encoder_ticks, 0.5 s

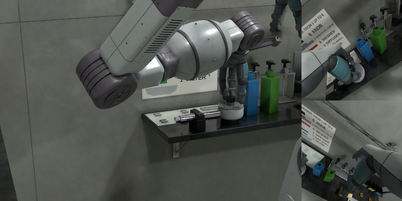R joints 28 56 -18 137 37 -88 46, 527 -279 271, 0 0 -100, 100 0 0, 119, tips 21 -14 152, 30 130 154, 6 130 155. L joints 48 30 -74 124 7 -90 71, 481 -47 91, 1 0 -100, -99 13 -1, 35, tips 38 -30 153, 34 -84 154, 9 -85 154. Torso joints 540. Camera -814 754 532, 89 -36 -29, -38 -92 -2
2361,2687,1842,3603,2474,1052,2575,119,21,-14,152,30,130,154,6,130,155,2594,2386,1209,3457,2124,1021,2852,35,38,-30,153,34,-84,154,9,-85,154,540

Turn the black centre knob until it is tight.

2361,2687,1842,3601,2475,1052,2575,119,21,-14,152,30,130,154,6,130,155,2595,2387,1212,3455,2127,1023,2851,33,22,-32,153,33,-85,154,9,-85,154,540
